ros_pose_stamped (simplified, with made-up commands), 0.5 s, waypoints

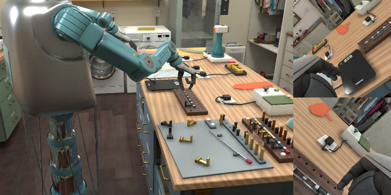R 608 -98 127, 0 0 -100, 91 -42 0, 10, tips 15 29 124, 15 64 126, 7 43 74. L 479 324 221, 0 0 -100, -97 25 0, 96, tips 15 12 123, 21 -106 124, 4 -106 125. Base. Camera -252 -1206 632, 46 81 -37, 87 -50 0
right_pose: {position: {x: 0.6077, y: -0.0983, z: 0.1274}, orientation: {x: 0.842, y: 0.540, z: 0.000, w: 0.001}}
right_gripper: {position: 0.0097}
right_thumb: {thumb_x: 0.0149, thumb_y: 0.0291, thumb_z: 0.1240}
right_index: {index_x: 0.0153, index_y: 0.0640, index_z: 0.1256}
right_middle: {middle_x: 0.0066, middle_y: 0.0435, middle_z: 0.0741}
left_pose: {position: {x: 0.4793, y: 0.3244, z: 0.2213}, orientation: {x: -0.610, y: 0.792, z: 0.001, w: 0.001}}
left_gripper: {position: 0.0960}
left_thumb: {thumb_x: 0.0152, thumb_y: 0.0119, thumb_z: 0.1231}
left_index: {index_x: 0.0212, index_y: -0.1056, index_z: 0.1243}
left_middle: {middle_x: 0.0041, middle_y: -0.1062, middle_z: 0.1253}
base: {forward: 0.0000, left: 0.0000, turn_left: 0.000}

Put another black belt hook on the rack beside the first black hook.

right_pose: {position: {x: 0.6077, y: -0.0985, z: 0.1273}, orientation: {x: 0.842, y: 0.539, z: -0.001, w: 0.000}}
right_gripper: {position: 0.0095}
right_thumb: {thumb_x: 0.0149, thumb_y: 0.0292, thumb_z: 0.1240}
right_index: {index_x: 0.0152, index_y: 0.0639, index_z: 0.1256}
right_middle: {middle_x: 0.0066, middle_y: 0.0435, middle_z: 0.0743}
left_pose: {position: {x: 0.4793, y: 0.3243, z: 0.2213}, orientation: {x: -0.616, y: 0.788, z: -0.002, w: -0.001}}
base: {forward: 0.0100, left: 0.0084, turn_left: 0.014}
